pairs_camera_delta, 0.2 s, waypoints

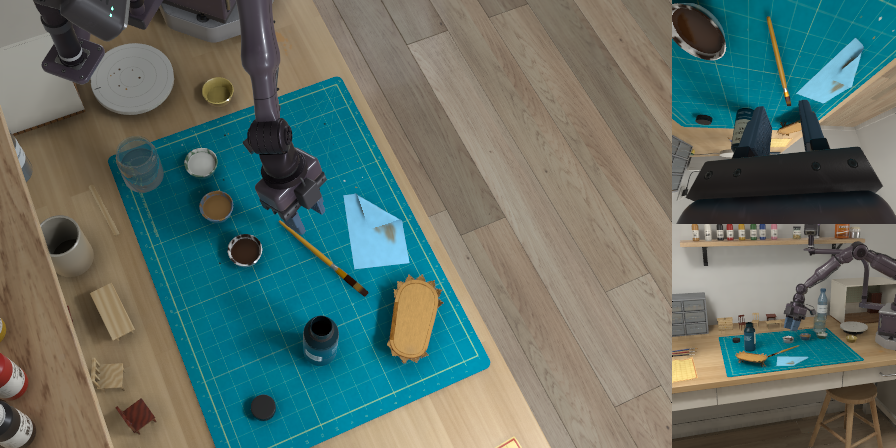R -51 -16 1324, 24 60 77, 65 -68 33, 36. Camera 1321, 3 -41 -91

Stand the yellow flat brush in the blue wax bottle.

position x=+5 y=+14 z=+19 rotation rx=-0.3 ry=+0.1 rz=+0.0
